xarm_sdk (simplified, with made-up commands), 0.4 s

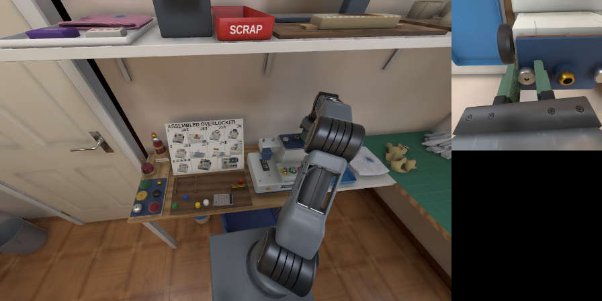R 514 -322 251, -1 0 -100, -14 99 0, 25. Base. Camera 18 155 749, 68 -10 -73, -14 -99 0
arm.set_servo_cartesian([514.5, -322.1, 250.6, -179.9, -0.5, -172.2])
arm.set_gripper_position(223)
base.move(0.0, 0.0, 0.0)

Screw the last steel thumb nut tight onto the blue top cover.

arm.set_servo_cartesian([515.1, -322.1, 249.7, -179.4, 0.1, -202.7])
arm.set_gripper_position(0)
